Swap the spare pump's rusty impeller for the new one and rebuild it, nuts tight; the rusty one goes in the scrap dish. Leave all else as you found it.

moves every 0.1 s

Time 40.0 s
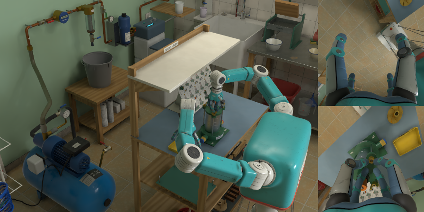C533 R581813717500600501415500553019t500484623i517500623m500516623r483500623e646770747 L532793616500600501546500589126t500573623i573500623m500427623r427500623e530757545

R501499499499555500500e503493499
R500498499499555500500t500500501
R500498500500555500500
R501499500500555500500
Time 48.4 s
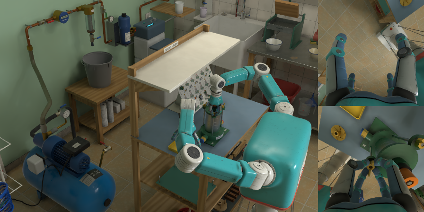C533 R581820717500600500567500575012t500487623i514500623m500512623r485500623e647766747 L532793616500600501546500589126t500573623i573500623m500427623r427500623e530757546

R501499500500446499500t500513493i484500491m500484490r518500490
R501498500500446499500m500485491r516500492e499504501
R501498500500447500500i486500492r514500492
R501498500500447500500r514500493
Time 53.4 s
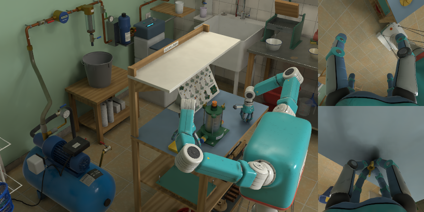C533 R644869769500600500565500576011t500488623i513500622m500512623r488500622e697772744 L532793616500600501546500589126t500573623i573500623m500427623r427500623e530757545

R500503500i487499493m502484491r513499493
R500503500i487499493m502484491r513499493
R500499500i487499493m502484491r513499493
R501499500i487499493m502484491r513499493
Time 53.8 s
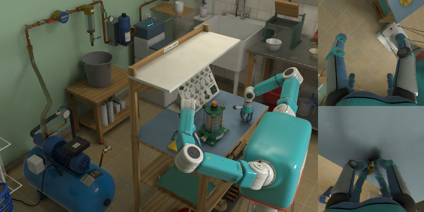C533 R643870769500600500565500576011t500488623i513500622m500512623r488500622e696772745 L532793616500600501546500589126t500573623i573500623m500427623r427500623e530757545

Ri487499493m502484491r513499493
Ri487499493m502484491r513499493
Ri487499493m502484491r513499493
Ri487499493m502484491r513499493
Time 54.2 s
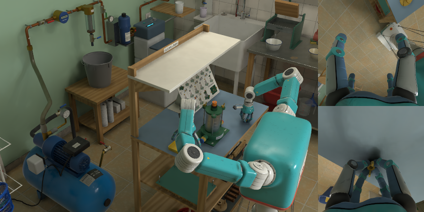C533 R643870769500600500565500576011t500488623i513500622m500512623r488500622e697772745 L532793616500600501546500589126t500573623i573500623m500427623r427500623e530757545

Ri488499493m502485491r512499493
Rt500505497i494499497m501492496r506499497
R501498500t500499500i500500501m500500501r500500501
Rt500498500i502500500m500502500r498500500
R500498499t500497500i503500500m500503500r497500500
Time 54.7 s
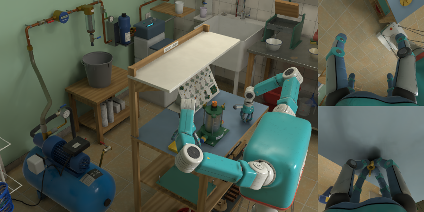C533 R644869769500600500565500576015t500486623i514500623m500514623r486500623e697772745 L532793616500600501546500589126t500573623i573500623m500427623r427500623e530757545

R500493499t500497499i503500499m500503499r497500499
R500484500t500498500
R499471499500502500500t500498500i501500500m500503500r498500500
R497458497500504500500m500502500
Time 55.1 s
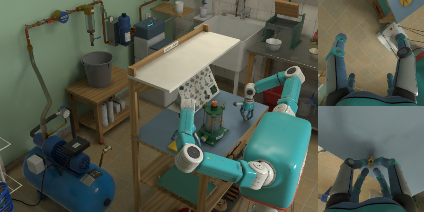C533 R643861769500600500566500575020t500483623i517500622m500517623r483500622e699769743 L532793616500600500546500589126t500573623i573500623m500427623r427500623e530757545

R492451494500512501500i501500501
R485450490500521501500r499500501
R479452488499527500500i501500501
R476454487499531500500t500499500m500501500
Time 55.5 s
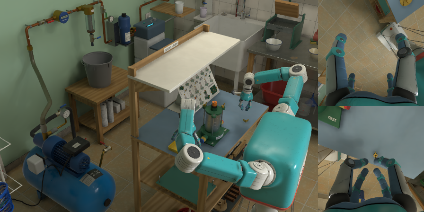C533 R636840765499600500587500549022t500482623i518500623m500518623r482500623e702765740 L532793616500600501546500589126t500573623i573500623m500427623r427500623e530757545

R475454486500533501500i501500500r499500500
R476454485500533501500
R475454485499534501500
R474456486499534501500
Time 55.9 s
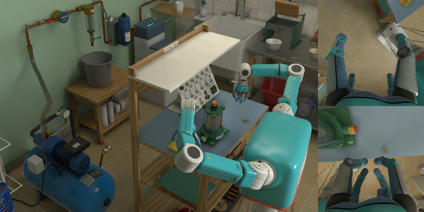C533 R625820758498600501600502502023t500482623i518500623m500518623r481500623e698765742 L532793616500600501546500589126t500573623i573500623m500427623r427500623e530757545

R469460486500535501500
R463465486500537500500
R458473486499538501500e457503515
R453482487499537501500
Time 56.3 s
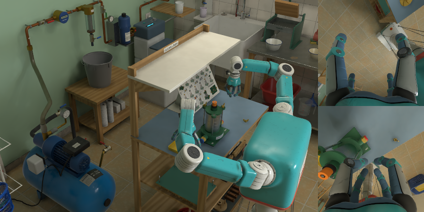C533 R608807752498600501586502449023t500482623i519500623m500518623r481500623e683767747 L532793616500600501546500589126t500573623i573500623m500427623r427500623e530757545

R450489488500536501500
R449496489500534501500
R448498490499534501500
R449499490499533502500
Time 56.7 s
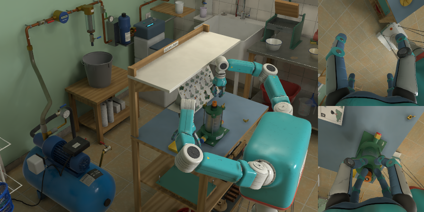C533 R585805747498600501550502413023t500482623i519500623m500518623r481500623e660769750 L532793616500600501546500589126t500573623i573500623m500427623r427500623e530757545

R453500490500531502500
R458502491500528501500
R470506494500519501500
R485512497500510501500
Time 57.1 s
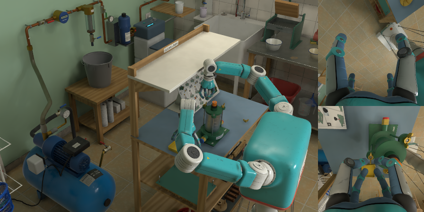C533 R569808743498600502517502402023t500482623i519500623m500518623r481500623e642770746 L532793616500600501546500589126t500573623i573500623m500427623r427500623e530757545

R497511499
R501505499
hold
hold
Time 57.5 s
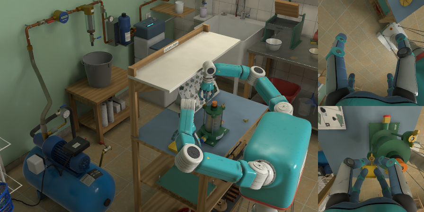C533 R569810743497600502516503401023t500482623i519500623m500518623r481500623e642771746 L532793616500600501546500589126t500573623i573500623m500427623r427500623e530757545

R501500500r501500500
R502507500500501500500t500501500i498500499m500498499r503500499
R502514500t500505498i492500497m500493497r508500496e502502501
R501516500t500501500i498500500m500499500r502500499
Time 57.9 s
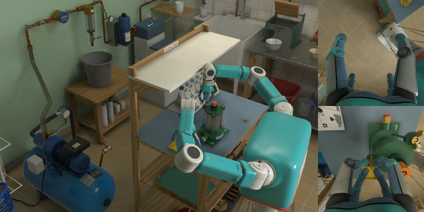C533 R569814743497600502515502401020t500483622i516500622m500516622r484500622e642772747 L532793616500600501546500589126t500573623i573500623m500427623r427500623e530757546

R501514499t500504499i494500498m500494498r506500498
R501508499t500499501i502500502m500502502r497500502
Rt500502499i497500499m500497499r502500499
Rt500498501i503500502m500503502r496500502
hold
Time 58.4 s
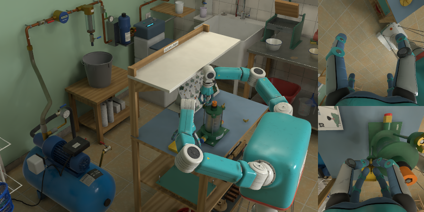C533 R569818743497600502515502401015t500485622i514500622m500514622r486500621e643773747 L532793616500600501546500589126t500573623i573500623m500427623r427500623e530758546

R501498499500497500500
R501498499501478500500r499500501
R501499499501458499500
R501499500502448499500
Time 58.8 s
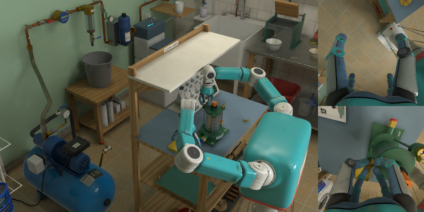C533 R569818743497600502545503411020t500483623i516500623m500516623r483500623e643774747 L532793616500600501546500589126t500573623i573500623m500427623r427500623e530758546

R500499500502446499500
R501498500502446499500
R501499499502446499500
R501499499502447499500
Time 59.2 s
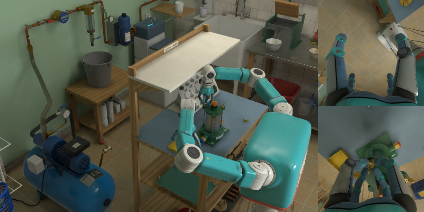C533 R569818743497600502596504471019t500483623i517500624m500516623r483500623e643775747 L532793616500600501546500589126t500573623i573500623m500427623r427500623e530758546

R501499500502446499500i500500499
R501499500502446499500
R501498500502446499500
R501498500502446498500r501500499
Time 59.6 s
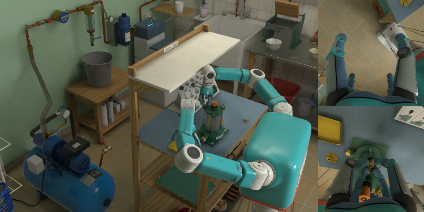C533 R569818743497600502587502549020t500483623i517500623m500516623r483500623e642776748 L532793616500600501546500589126t500573623i573500623m500427623r427500623e530758546

R501499500502446498500e501500500
R502499500502447499500i499500500
R502499500501447499500
R502499500501445499500
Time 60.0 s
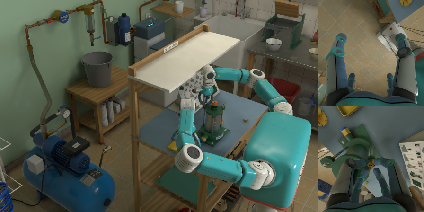C533 R569818742497600502525499597020t500483623i517500623m500516623r484500623e642777748 L532793616500600501546500589126t500573623i573500623m500427623r427500623e530757545

R501498500502446499500
R501498500502447499500
R501498500502446499500
R500499499502445499500
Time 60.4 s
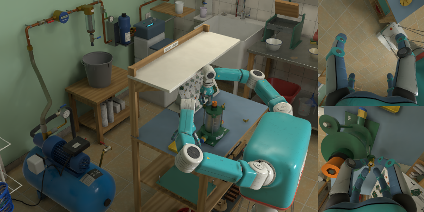C533 R569818743497600502447497585020t500483623i517500623m500516623r484500623e642778748 L532793616500600501546500589126t500573623i573500623m500427623r427500623e530757545

R500499499502446499500i498500500r500500501
R501499499502446498500
R503498500502451498500t500498501i499500500
R502488500500476500500i501500500
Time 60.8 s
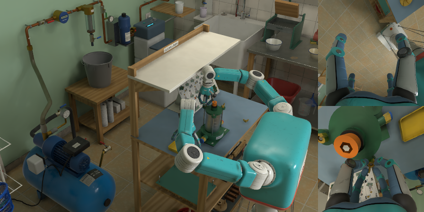C533 R569818742498600502405497531019t500484623i516500623m500516623r483500624e642778748 L532793616500600501546500589126t500573623i573500623m500427623r427500623e530757545

R501481499499506501500e499488498
R501484499499532501500i499500499e499488498
R501493499499547501500e499495499
R500498499499553501500
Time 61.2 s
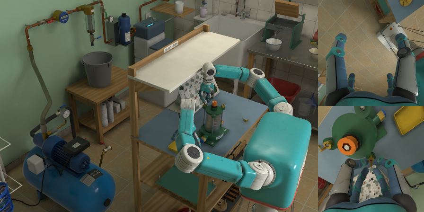C533 R569813742498600502413497548020t500483623i517500623m500516623r484500624e641775747 L532793616500600501546500589126t500573623i573500623m500427623r427500623e530757546

R500499499499555502500
R501498500498555502500
R502498500498555502500
R501499500498555501500
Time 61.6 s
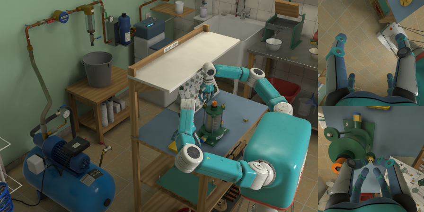C533 R569813743497600502486498599020t500483623i516500623m500516623r484500624e642774747 L532793616500600501546500589126t500573623i573500623m500427623r427500623e530757545

R501499499498555501500
R501499499498554501500
R501498500499555502500
R501498500499555502500
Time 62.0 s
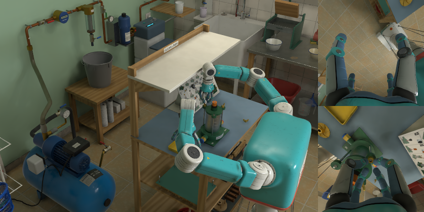C533 R569813742497600502554500584020t500483623i516500623m500516623r484500624e642774747 L532793616500600501546500589126t500573623i573500623m500427623r427500623e530757545

R501498499498554501500
R501498499498555501500
R500499499498555501500
R501499500499555502500e501496500
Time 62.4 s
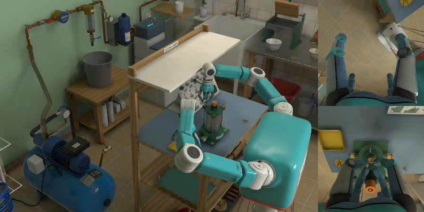C533 R569813742497600502600502507020t500483623i516500623m500516623r484500624e642773747 L532793616500600501546500589126t500573623i573500623m500427623r427500623e530757545

R501498500499555502500
R501498499498555501500
R501499499498554501500
R500499500498555501500
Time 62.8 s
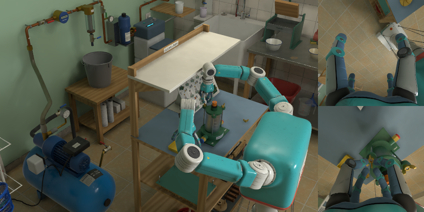C533 R569813742497600502574503432020t500483623i516500623m500516623r484500624e642772747 L532793616500600501546500589126t500573623i573500623m500427623r427500623e530757545

R501499500498555501500
R501498499498555501500
R501498499499555501500e503495499
R501498499499555502500
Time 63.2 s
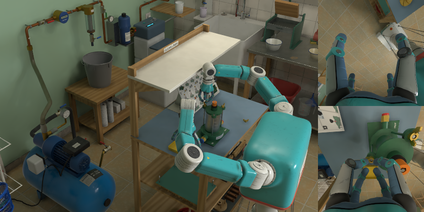C533 R569813743497600502500502400020t500483623i516500623m500516623r484500624e642771746 L532793616500600500546500589126t500573623i573500623m500427623r427500623e530757545

R501500499499551502500
R501509500499532501500
R500516500
R500512500
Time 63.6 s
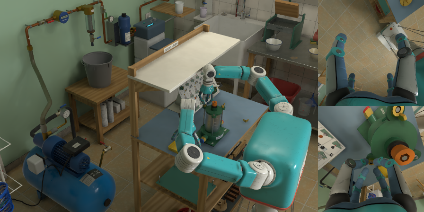C533 R569816742497600502453501412020t500483623i516500623m500516623r484500624e643772747 L532793616500600501546500589126t500573623i573500623m500427623r427500623e530757545

R501504499
hold
hold
hold
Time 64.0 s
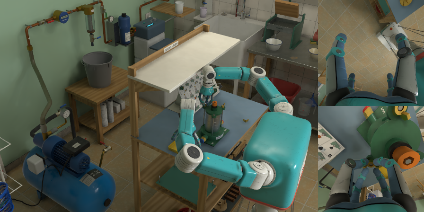C533 R569818742497600502453501412020t500483623i516500623m500516623r484500624e643772747 L532793616500600501546500589126t500573623i573500623m500427623r427500623e530757545

R501498500500477499500
R501498500501454499500
R501499500502445499500
R501499499502444499500
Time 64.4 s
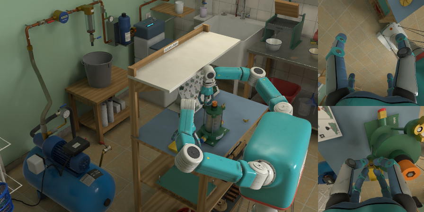C533 R569818743497600502494502400020t500483623i516500623m500517623r484500624e643773747 L532793616500600501546500589126t500573623i573500623m500427623r427500623e530757545

R501499499502444498500
R501499500502444499500
R501499500502445499500e501499500
R501499500502444499500t500501500
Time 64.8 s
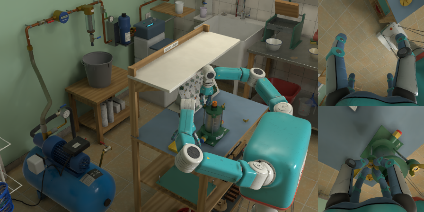C533 R569818742497600502577503436020t500483623i516500623m500517623r484500624e643774747 L532793616500600501546500589126t500573623i573500623m500427623r427500623e530757545

R501499500502444499500
R502499500502444499500t500501499
R502498500502444499500
R501499500502444499500
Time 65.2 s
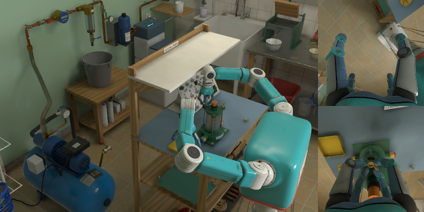C533 R569818742497600502600503504020t500483623i516500623m500516623r484500624e643775747 L532793616500600501546500589126t500573623i573500623m500427623r427500623e530757545

R501499500502444499500
R501498500502444499500
R501498500502445499500
R501499500502444499500t500502500
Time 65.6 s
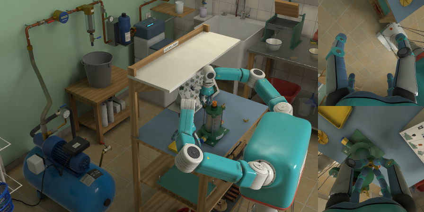C533 R569818743497600502556500583020t500483623i516500623m500517623r485500623e642776748 L532793616500600501546500589126t500573623i573500623m500427623r427500623e530757545

R501499499502444498500r499500500
R501498499502444498500
R501499500501444499500m500499500e500499500
R501499500501445499500
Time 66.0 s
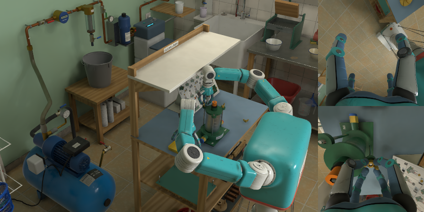C533 R569818742497600502475498597020t500484623i516500623m500517623r484500623e642776748 L532793616500600501546500589126t500573623i573500623m500427623r427500623e530757545

R501498500502445499500
R501499500502444499500m500499499
R501499500502444499500
R501497500502449498500
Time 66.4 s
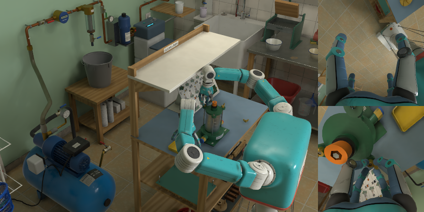C533 R569818742497600502412497547018t500485623i516500623m500516623r484500623e642777748 L532793616500600501546500589126t500573623i573500623m500427623r427500623e530757545

R502489500501475500500
R501481500500505501500t500499500
R501484499499531501500t500500499
R501493499498547501500t500499500
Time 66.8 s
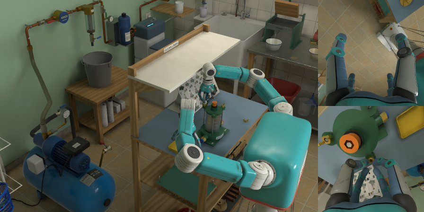C533 R569813743497600502408497538019t500484623i516500623m500516623r484500623e642775747 L532793616500600501546500589126t500573623i573500623m500427623r427500623e530757545

R501498500498554501500
R501499500499555501500m500500501
R501499499499555501500e500494499
R500498499498555502500
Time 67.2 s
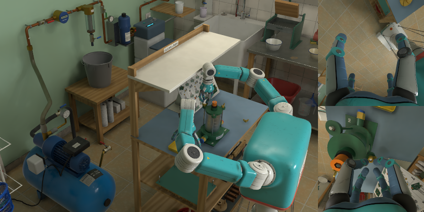C533 R569813743498600502462497593019t500484623i516500623m500516623r484500623e642774747 L532793616500600501546500589126t500573623i573500623m500427623r427500623e530758546

R501498499498555502500
R501499500498555501500
R501499500498555501500
R501498499499555501500
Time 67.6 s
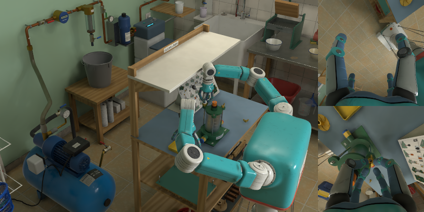C533 R569813743497600501552500586019t500484623i516500623m500516624r484500623e642773747 L532793616500600501546500589126t500573623i573500623m500427623r427500623e530758546

R501498499499555502500
R501499499498555502500
R501499500498555501500
R501498500498555501500
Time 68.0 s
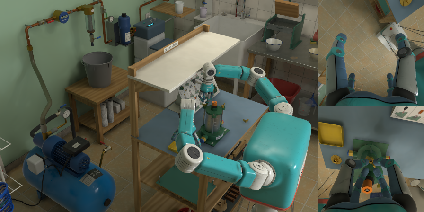C533 R569813743497600502595502531019t500484623i516500623m500516624r484500623e642772747 L532793616500600501546500589126t500573623i573500623m500427623r427500623e530758546

R501498499499555501500
R501498499499555501500
R501499499498554502500e501496500
R500499499498554502500
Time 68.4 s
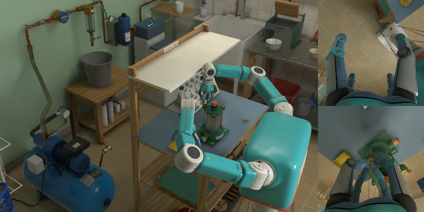C533 R569813742497600502582504443019t500484623i516500623m500516624r484500623e642771747 L532793616500600501546500589126t500573623i573500623m500427623r427500623e530757546

R501498500498555501500
R501499499498555501500
R501499499499555501500
R501498500499554501500
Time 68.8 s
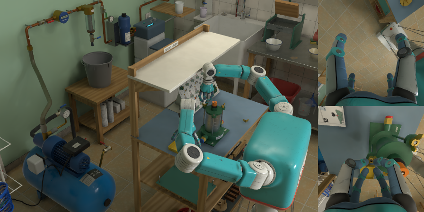C533 R569813742497600502513503401019t500484623i516500623m500516624r484500623e643770746 L532793616500600500546500589126t500573623i573500623m500427623r427500623e530757545

R501498500498554502500
R500500499498551502500e501495499
R501509499499533501500
R501516500
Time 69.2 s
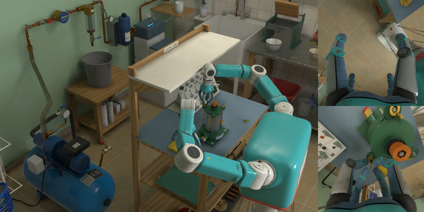C533 R569815742497600502448500415019t500484623i516500623m500516624r484500623e643769746 L532793616500600501546500589126t500573623i573500623m500427623r427500623e530757545

R501512500
R501504500
hold
R502499499500500500500i502500501
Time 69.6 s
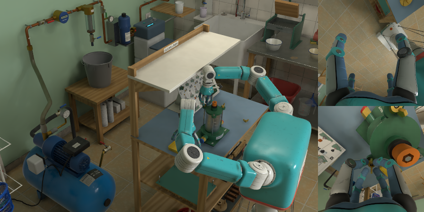C533 R569818743497600502447500415019t500484623i515500623m500516624r484500623e643771747 L532793616500600501546500589126t500573623i573500623m500427623r427500623e530757545

R501499499500496500500
R501499499501478499500
R501498499502458499500
R501498499502449499500
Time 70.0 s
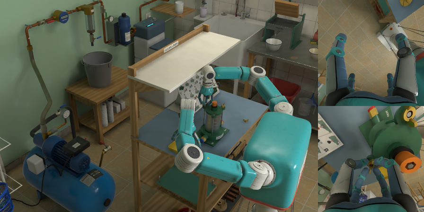C533 R569818743498600502467501406019t500484623i517500623m500516624r484500623e643771747 L532793616500600501546500589126t500573623i573500623m500427623r427500623e530757545

R501498499502447499500
R501498500501448499500i499500500
R501498500501448499500
R501498499502447499500i499500499
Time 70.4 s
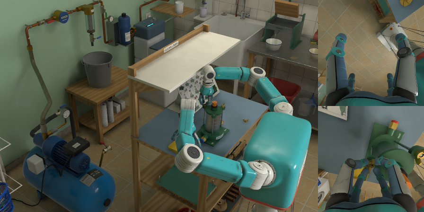C533 R569818743497600502552503414019t500484623i517500624m500516624r483500623e643773747 L532793616500600501546500589126t500573623i573500623m500427623r427500623e530757545

R501499499502447499500
R501499499502447499500
R502499500502447499500r500500499
R502498500502447499500m500501500e501498500
